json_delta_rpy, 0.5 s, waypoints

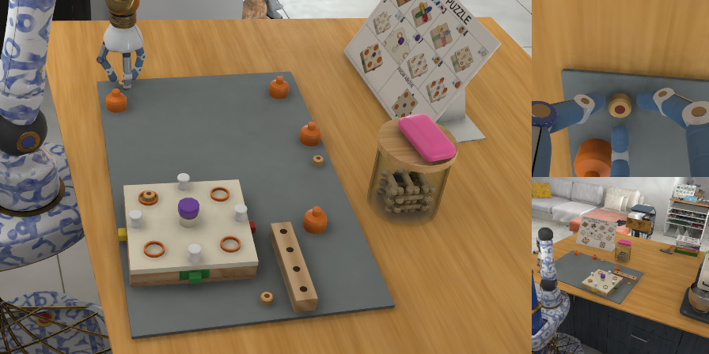R 320 250 34, -1 0 -100, 86 -52 0, 36, tips 0 -25 147, 23 13 147, -23 13 147. Base. Camera 13 -1401 1152, 30 71 -64, 94 -32 9

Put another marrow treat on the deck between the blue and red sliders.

{"arm": {"position": {"x": 0.2, "y": 0.2, "z": -6.9}, "rotation": {"roll": 0.0, "pitch": -0.1, "yaw": 0.1}, "grip": 0.13, "thumb": {"thumb_x": 0.0, "thumb_y": 9.8, "thumb_z": 0.0}, "index": {"index_x": -7.4, "index_y": -4.3, "index_z": 0.0}, "middle": {"middle_x": 7.4, "middle_y": -3.8, "middle_z": 0.0}}}
